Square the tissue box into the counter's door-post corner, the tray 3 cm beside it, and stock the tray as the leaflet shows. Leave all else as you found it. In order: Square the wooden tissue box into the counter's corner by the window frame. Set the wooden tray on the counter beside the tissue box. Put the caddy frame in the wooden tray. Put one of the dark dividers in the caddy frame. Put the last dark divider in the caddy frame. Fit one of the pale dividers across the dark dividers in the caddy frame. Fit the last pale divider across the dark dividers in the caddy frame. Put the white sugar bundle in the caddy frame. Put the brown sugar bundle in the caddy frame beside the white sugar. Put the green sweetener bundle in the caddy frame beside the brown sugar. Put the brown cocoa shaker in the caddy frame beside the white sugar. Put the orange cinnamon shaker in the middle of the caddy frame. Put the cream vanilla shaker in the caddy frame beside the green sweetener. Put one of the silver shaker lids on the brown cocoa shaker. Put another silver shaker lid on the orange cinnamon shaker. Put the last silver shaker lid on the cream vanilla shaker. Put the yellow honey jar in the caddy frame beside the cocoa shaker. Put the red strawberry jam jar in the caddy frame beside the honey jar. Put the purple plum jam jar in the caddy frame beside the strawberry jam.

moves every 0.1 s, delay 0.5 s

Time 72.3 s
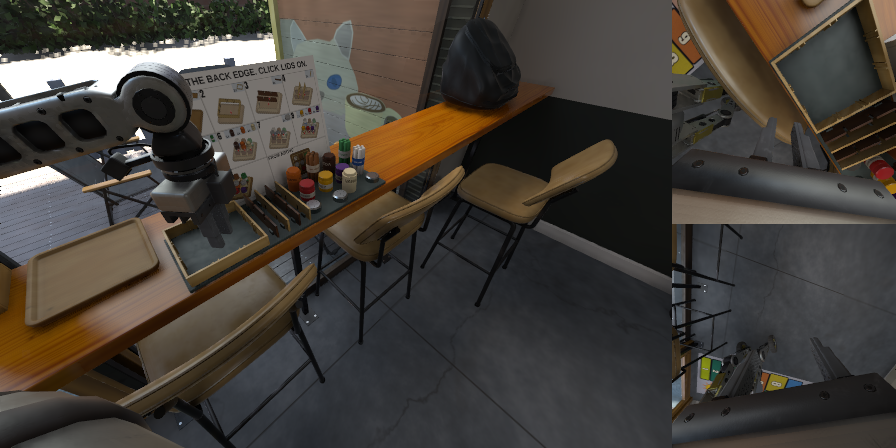C543 R625560287500600500595500470070e624517216 L449577319500600500509500600021e384533290 E517543

B564495424
B560496428
B555497434
B550497440
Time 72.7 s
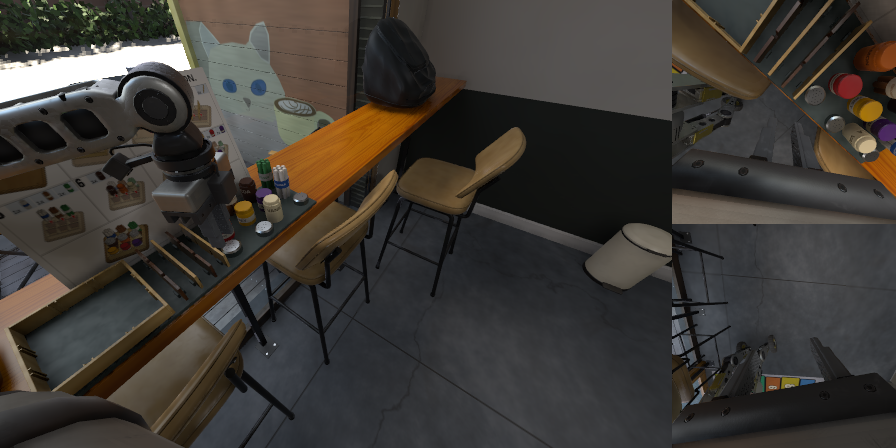C543 R625561287500600500595500470070e624517216 L449577319500600500509500600021e385533290 E517543

B544498447
B537499455
L499500499 B530499464
R499499500 B522499474
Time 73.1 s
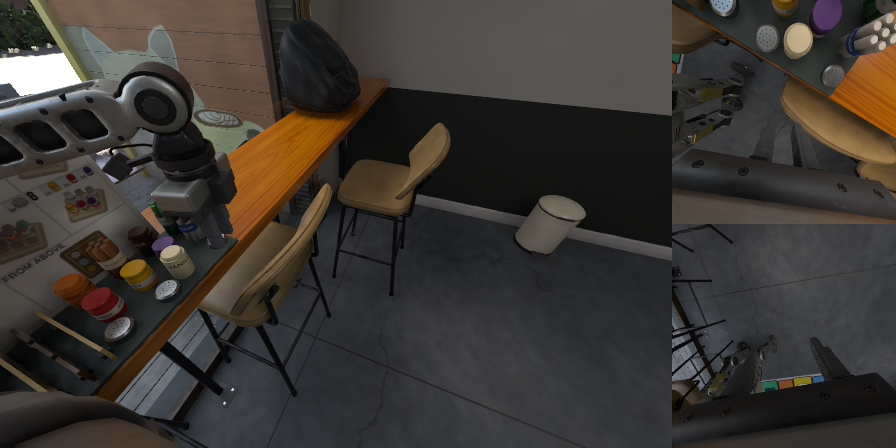C543 R625561287500600500595500470070e624517215 L449577319500600499509501600021e387533295 E517543

B514500483
R499499500 L499499499 B506500492
hold
hold
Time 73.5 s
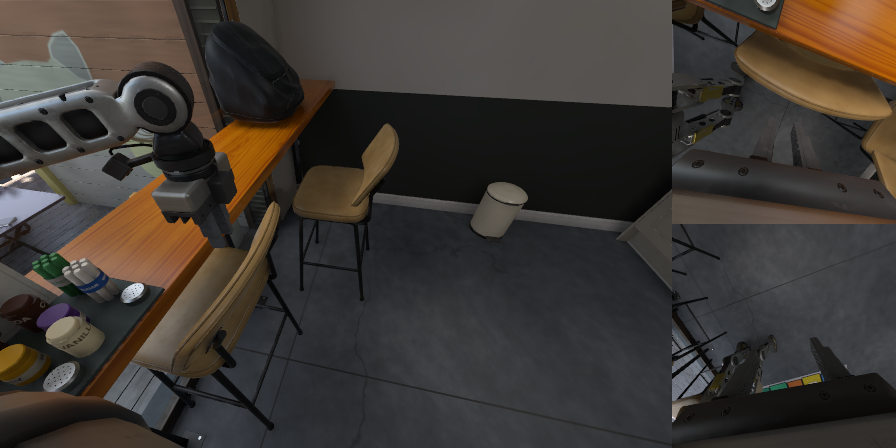C543 R624561287499600500595501470070e623517216 L449577319500600499509501600021e384533289 E517543

L500500499
hold
hold
hold
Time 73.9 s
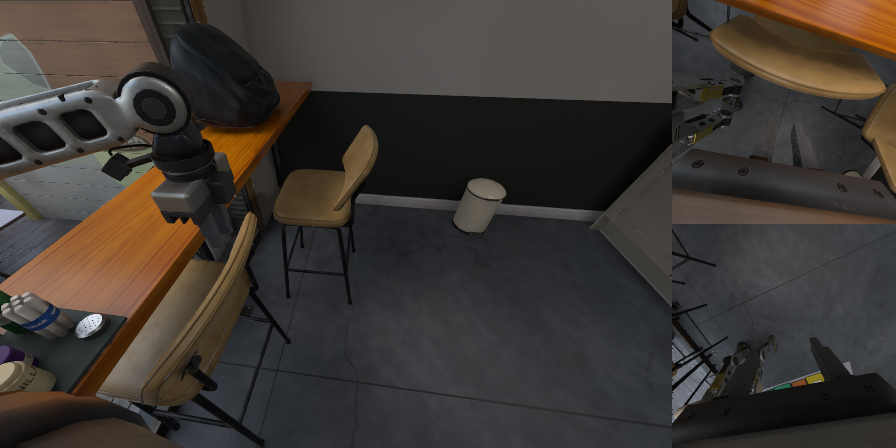C543 R624561288499600500595501470070e623517216 L449577319500600500509501600021e384533289 E517543

B500500501
B500500506
B500500513
B500500520
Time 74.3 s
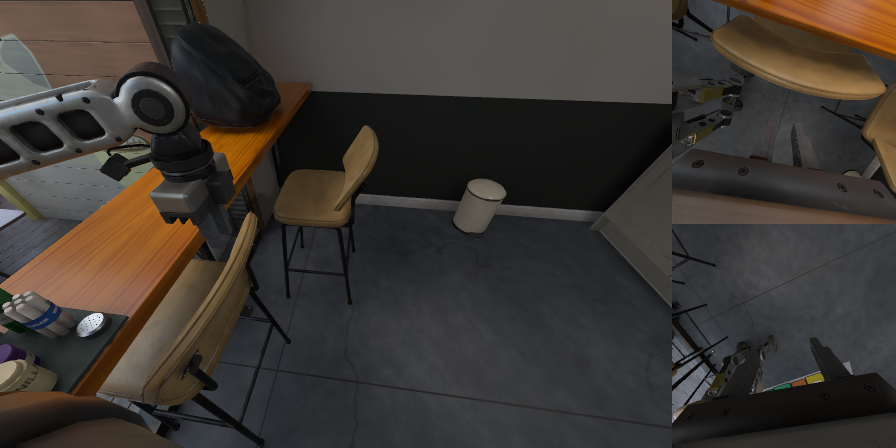C543 R624560288500600500595500470070e623517216 L449577319500600500509500600021e384533289 E517543

B500500527
R499500501 B500500534
L499500500 B501500541
B501500547
B501500552
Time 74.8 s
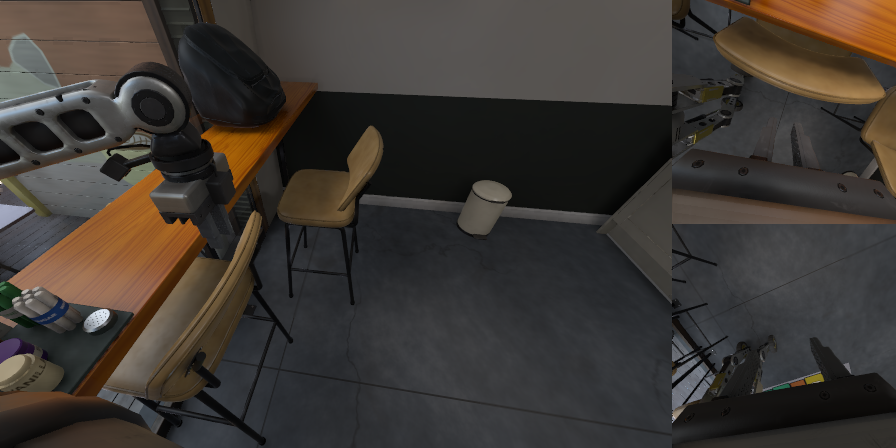C543 R624561288500600500595500470070e623517217 L449577319500600500509500600021e384533289 E517543

B500500558
R500500500 B500500563
B501500568
B501500572
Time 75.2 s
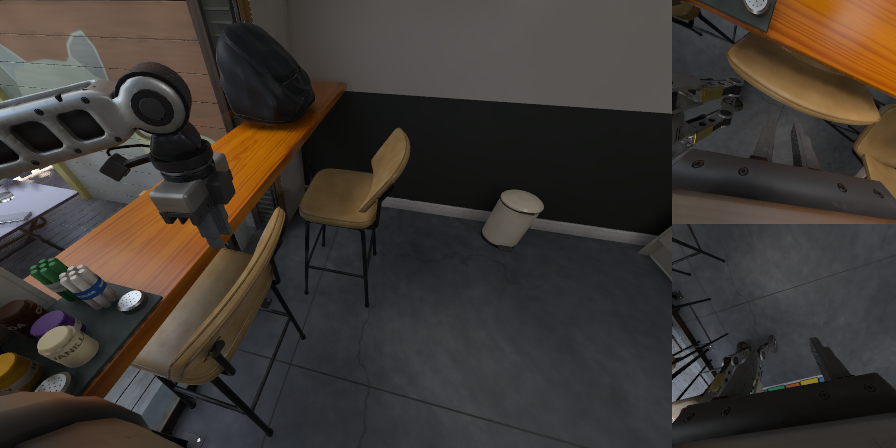C543 R624560288500600500595500470070e623517214 L448577319500600500509500600021e385533291 E517543

R500500501 L500500500 B501500576
L499500499 B501500578
B501500581
B500500583
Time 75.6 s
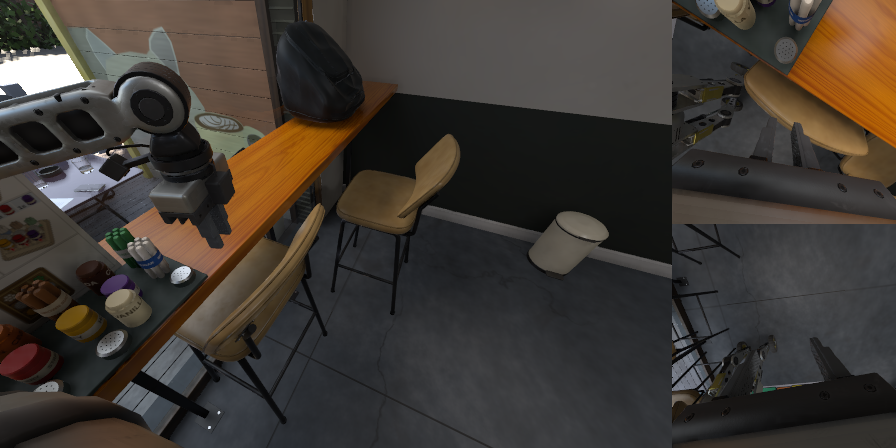C543 R624561288500600500595500470070e623517217 L448577319500600500509500600021e384533289 E517543

B500500584
B501500584
B501500584
B501500584
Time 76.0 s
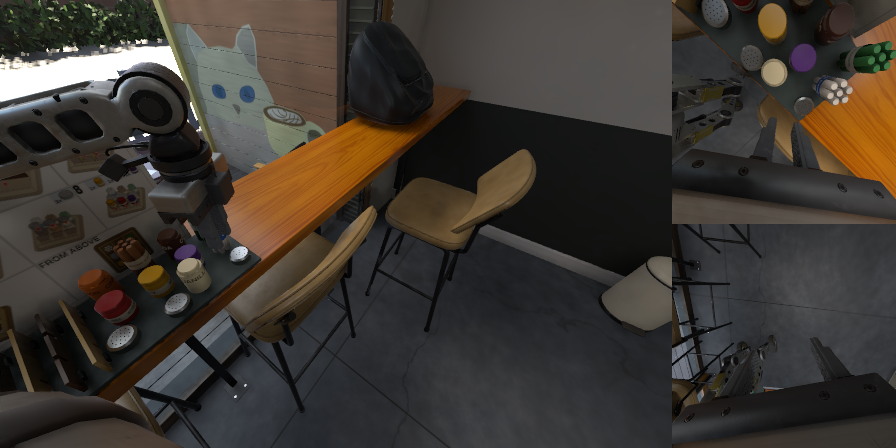C543 R624560288500600500595500470070e623516213 L448577319500600500509500600021e386533292 E517543

B501500583
B501500581
B501500578
B501500575
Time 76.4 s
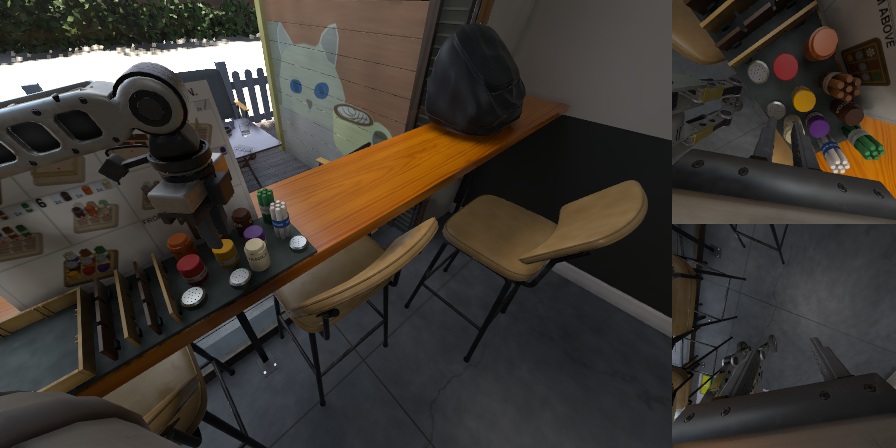C543 R624560288500600500595500470070e623516217 L448577319500600500509500600021e384533289 E517543

B501500571
B501500567
B500500563
B500500558
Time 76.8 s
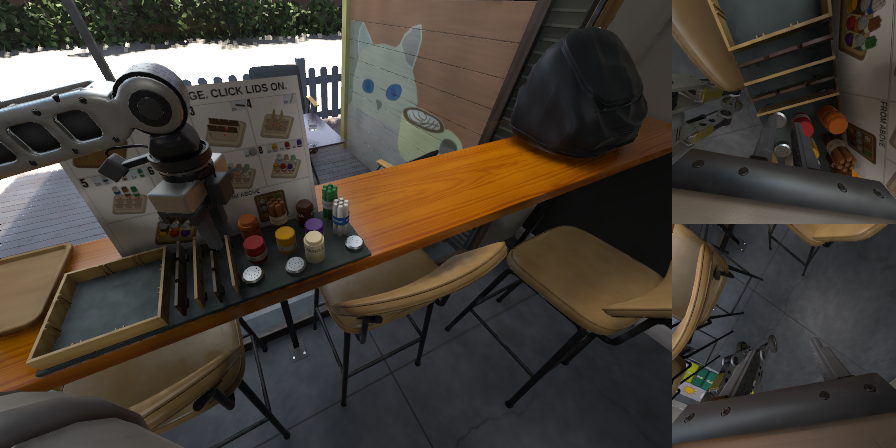C543 R624560288500600500595500470070e623516217 L448577319500600500509500600021e384533289 E517543

B501500552
R500500499 L501500500 B501500546
B500500540
B500500534
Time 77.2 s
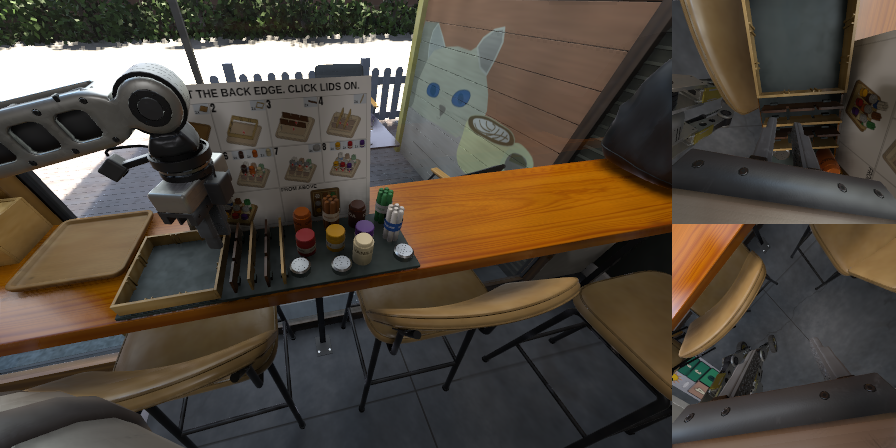C543 R624560288500600500595500470070e623516214 L448577319500600500509500600021e385533291 E517543

B500500527
R501500500 B501500519
L501500501 B500500512
R501500499
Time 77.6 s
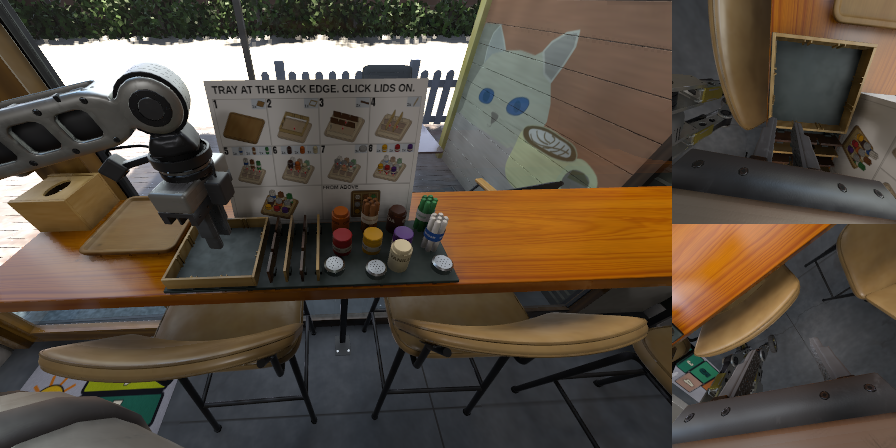C543 R624561288500600500595500470070e623516215 L448577319500600500509500600021e385533290 E517543

hold
hold
hold
hold
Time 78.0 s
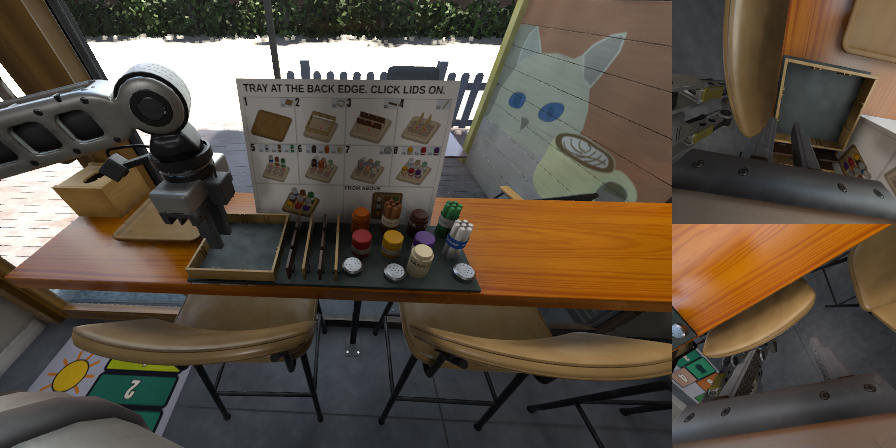C543 R624560288500600500595500470070e623517216 L448577319500600500509500600021e384533289 E517543

hold
L500509498500499500500
L499519497500498500500
L498529496500497500500
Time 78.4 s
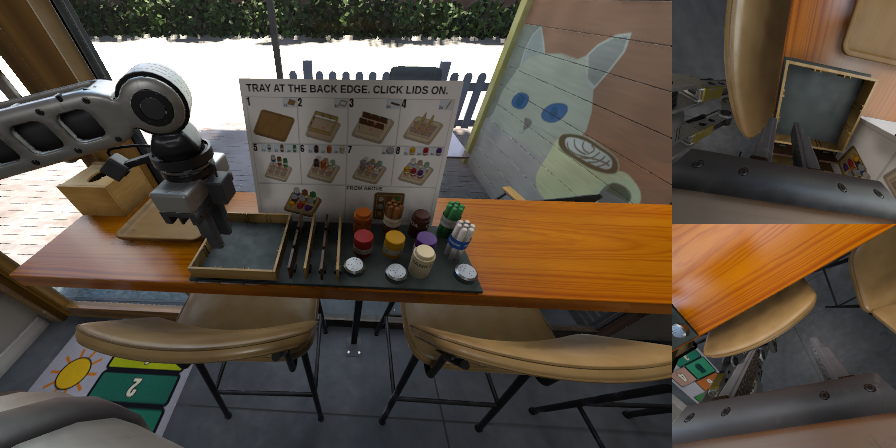C543 R624560288500600500595500470070e623517217 L449577319500600500509500600021e384533289 E517543

L499533495500497500500
L500530496
L500523499
L500519500
L500516500
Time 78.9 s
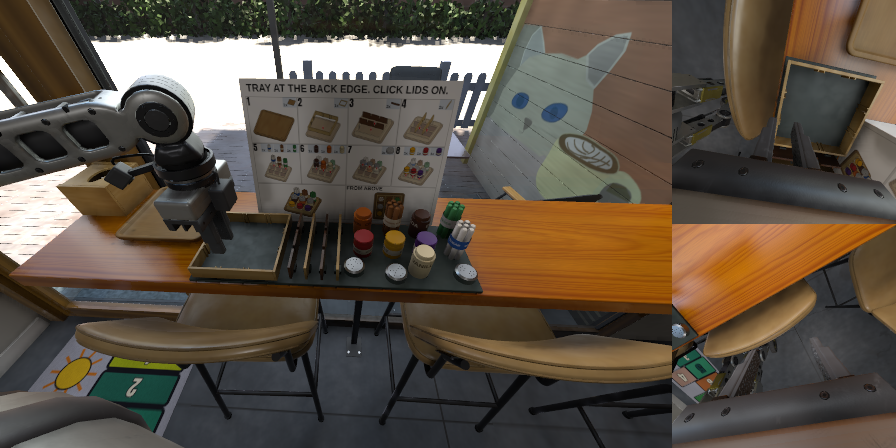C543 R624560288500600500595500470070e623517217 L448581318500600500507500600021e383534289 E517543

L500511499
L500505500
L500502500
hold
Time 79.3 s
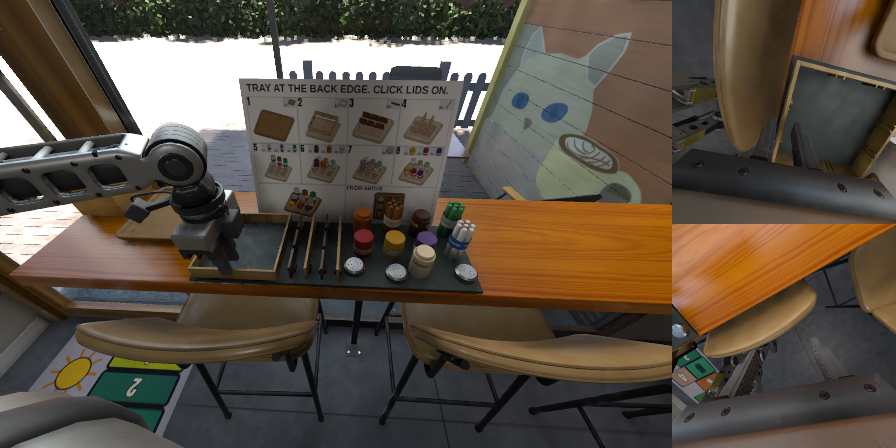C543 R624560288500600500595500470070e623517217 L448593317500600499505501600021e383537287 E517543

hold
L500500500501500500478
hold
L500500500500500500500
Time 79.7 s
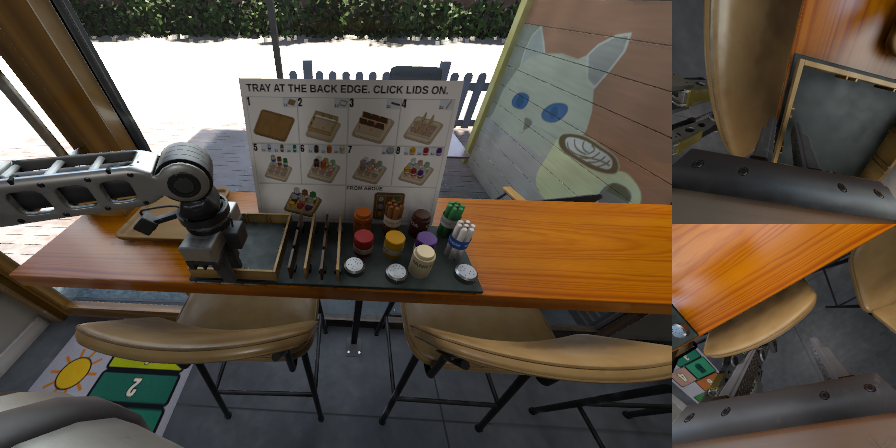C543 R624560288500600500595500470070e623517217 L448598317500600500505500600021e383538287 E517543

hold
hold
hold
L500498500
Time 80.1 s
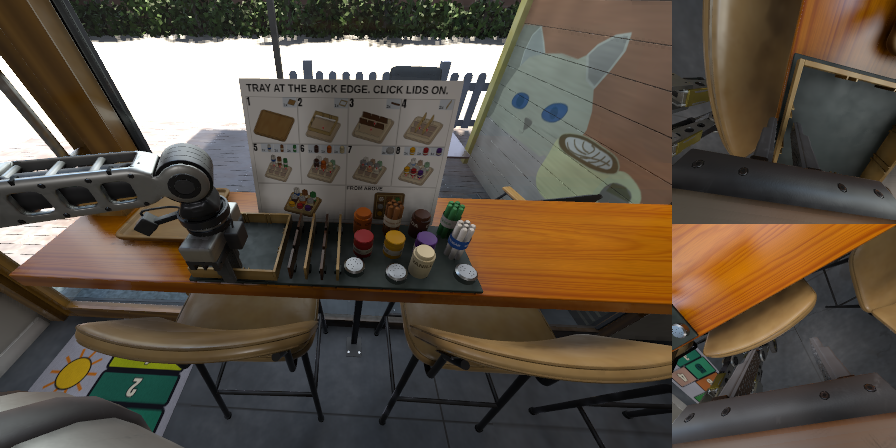C543 R624560288500600500595500470070e623517217 L448599317500600500505500600007e383538287 E517543

L499490500
L494482501
L478483501
L462489502
L450494502
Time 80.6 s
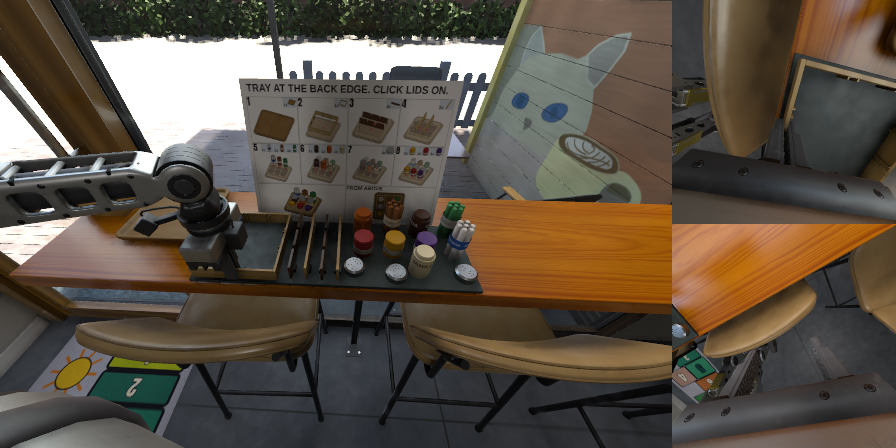C543 R624560288500600500595500470070e623517217 L448599317500600500505500600004e383538287 E517543

L445497503
L445499509
L448500517
L454501529
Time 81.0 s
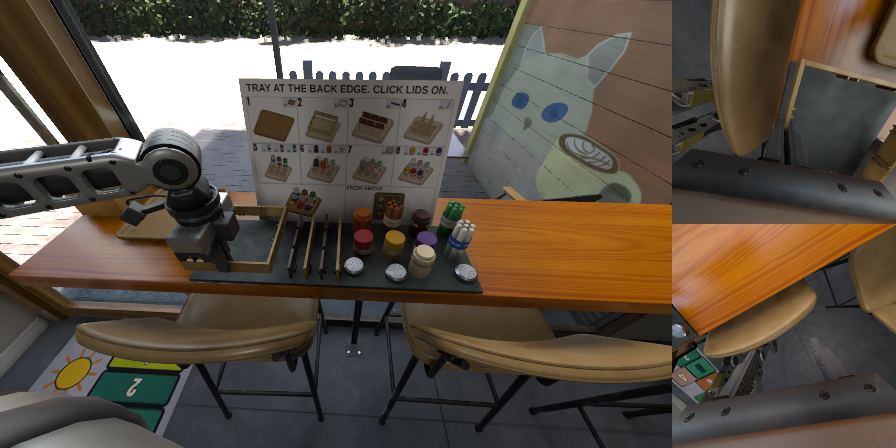C543 R624561288499600500595500470070e623517216 L444593317500600500505500600004e380536283 E517543

L461502538
L467503543
L472503543501499501500
L479502536
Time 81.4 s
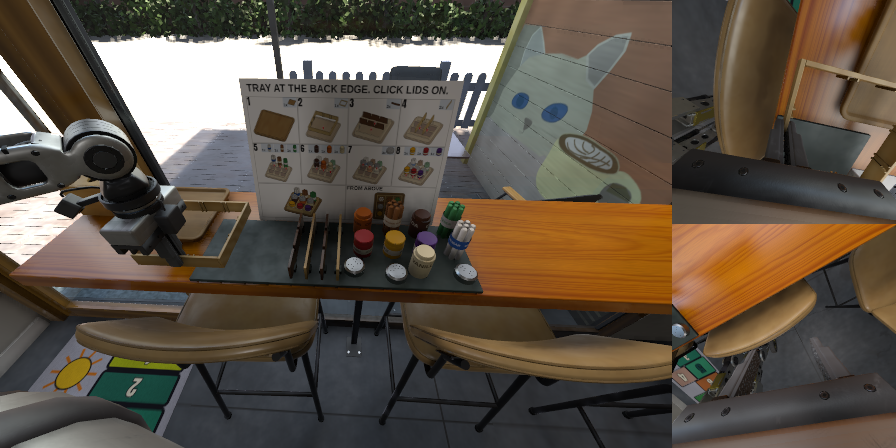C543 R624560288499600500595501470070e624517217 L424591319500600500505500600004e373531266 E517543

L486502525
L492501515
L496500508
L499500503500500500500
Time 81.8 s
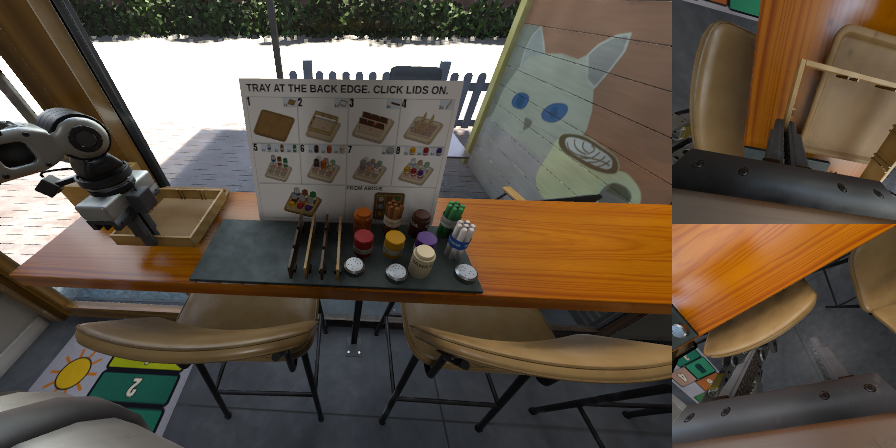C543 R624560288500600500595500470070e623517216 L404592334500600499505501600004e374532269 E517543

hold
hold
hold
hold
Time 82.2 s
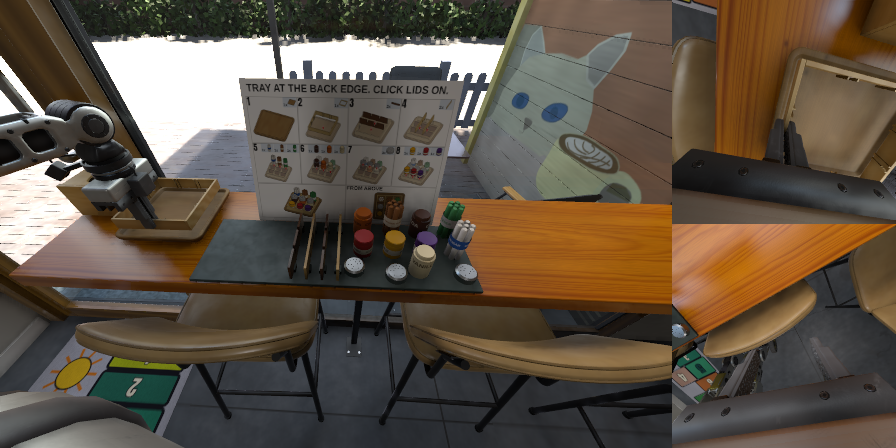C543 R624560288500600500595500470070e623517216 L397593345500600500504500600004e377534276 E517543

L501506500500501500500
L501511500
L501512500
L501509500
L500506500
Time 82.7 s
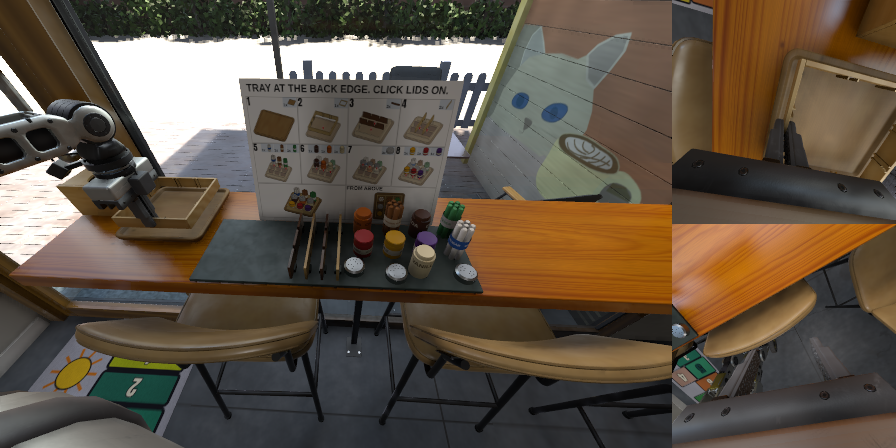C543 R624560288500600500595500470070e623517216 L396593346500600500504500600004e377535277 E517543

L500504500501500500514
hold
hold
hold
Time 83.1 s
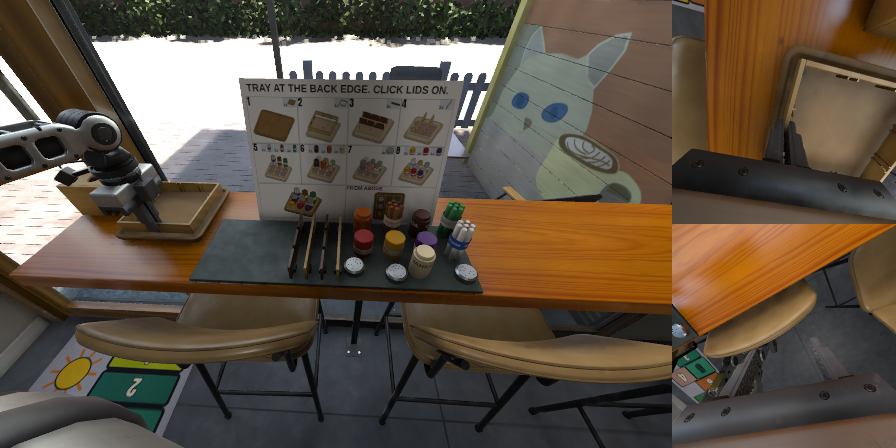C543 R624560288500600500595500470070e623517216 L397597346500600500505500600004e377535277 E517543

L500498500
L500490500
L501481500500501500500
L507477498499504500500
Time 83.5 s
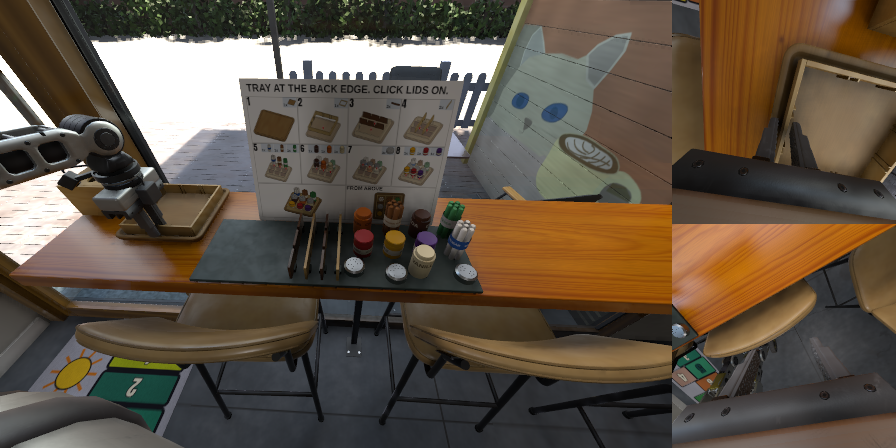C543 R624560288500600500595500470070e623517217 L397599346500600500505500600018e377535277 E517543

L515477496499508500500
L523484494500513500500
L528492493500517500500
L531495492500518500500
L532496492500518500500
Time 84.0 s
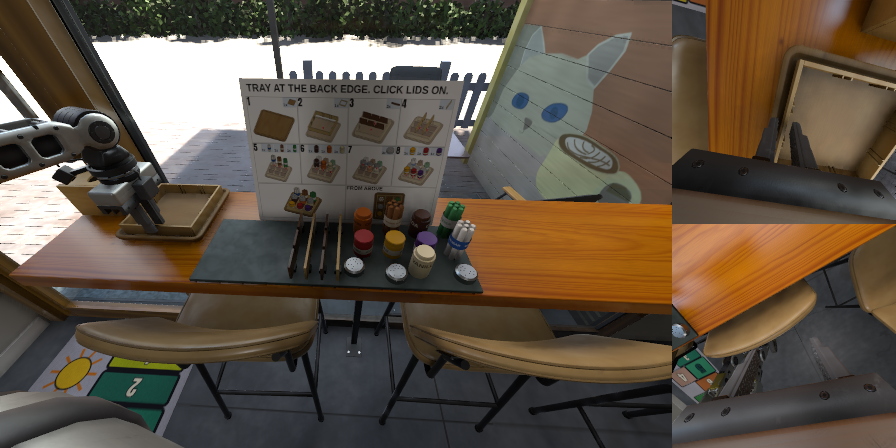C543 R624560288500600500595500470070e623517217 L397595346500600501505499600018e377535277 E517543

L532496492500518500500e503498509
L532496493499518499500
L532497494499519499500
L533499494500519500500
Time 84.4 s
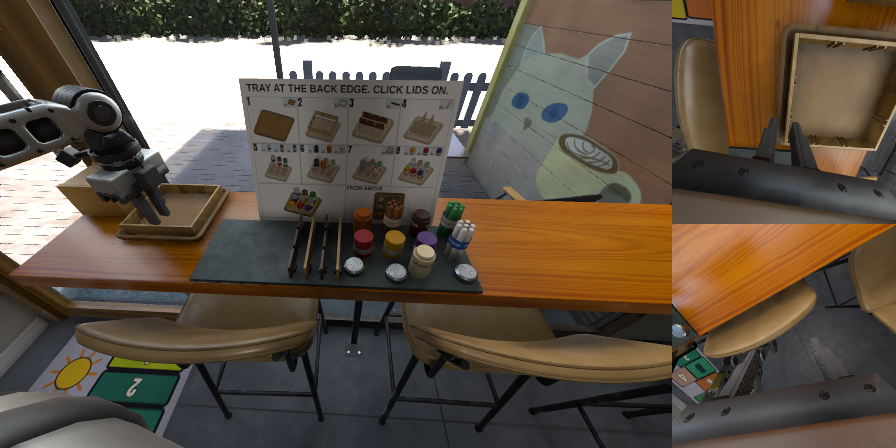C543 R624560288500600500595500470070e623517217 L406587344500600500523500597018e377534278 E517543

L539499494500522500500
L546499495500526500500e515502524
L550500496500528500500e520500528
L552501497500529500500e526503531
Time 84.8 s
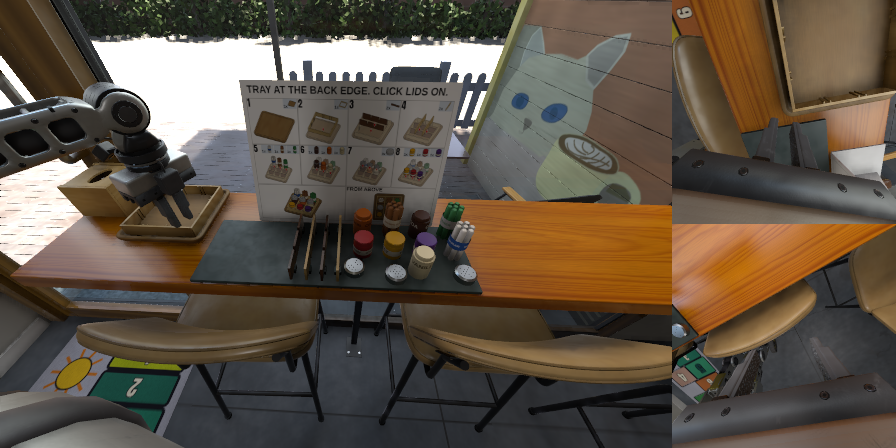C543 R624561288500600500595500470070e624517217 L420586341500600500548500587018e379535281 E517543

L553502496500529500500e529505531
L552503496500529499500e531505529
L549502498500527499500e533505527
L545501498500524500500e532502524
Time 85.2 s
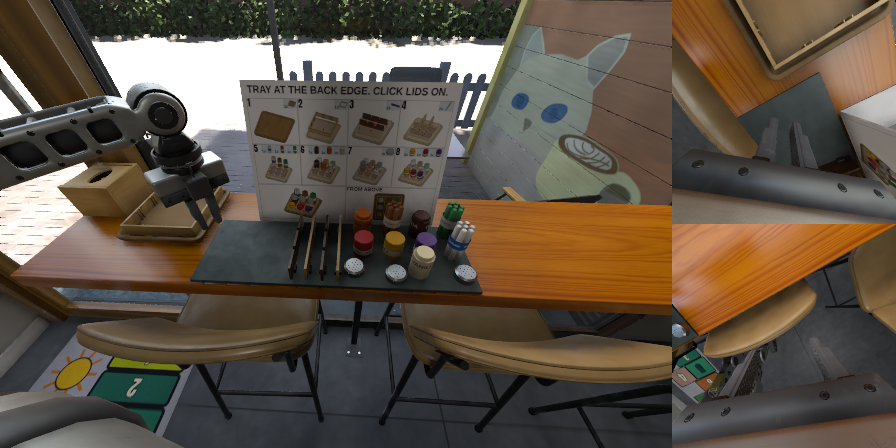C543 R624561288500600500595500470070e624517217 L437585338500600500575500566018e384536289 E517543

L534501498500519500500
L523501499500513500500
L513500499500508499500
L507500500500504499500
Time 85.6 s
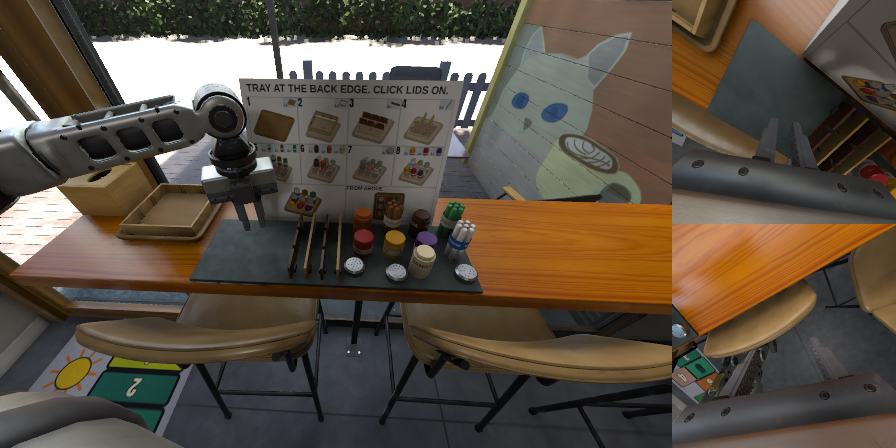C543 R624560288500600500595500470070e623517217 L456586337499600500594500533018e396537302 E517543

L503500500
hold
hold
hold
